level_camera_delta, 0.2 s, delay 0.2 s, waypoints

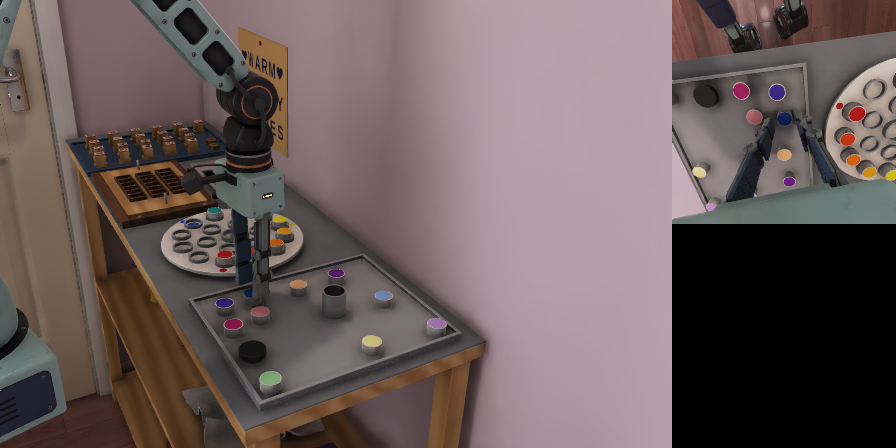R -114 517 864, 0 100 0, -62 0 79, 37. Camera 568, 1 44 90, 100 -3 0

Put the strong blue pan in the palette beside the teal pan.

R500517501500497500479
